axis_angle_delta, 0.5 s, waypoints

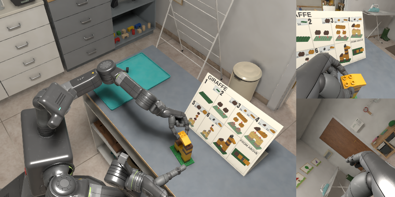R 451 -447 423, 99 -11 6, -12 -99 10, 96, tips 15 -12 123, 21 106 124, 4 106 125, -13 107 122, -28 104 102. L 600 -137 183, 7 -68 -73, -99 -11 0, 15, tips 15 -25 124, 15 -67 125, 7 -45 63, -10 -42 56, -22 -42 51. Base. Camera 220 -716 1174, 24 62 -75, 94 -35 0

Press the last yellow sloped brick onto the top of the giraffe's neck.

right position: 0.0 0.0 0.0; rotation: -0.63 0.40 0.67 0.1; thumb: 0.0 0.0 0.0
left position: 1.2 -3.7 -0.9; rotation: -0.49 -0.75 0.44 0.4; gripper: 0.0; thumb: 0.1 -1.4 -0.4; index: 0.2 1.4 -0.4; middle: 0.0 0.0 0.0; ring: 0.0 0.0 0.0; little: 0.0 0.0 0.0
base: 0.0 0.0 0.0
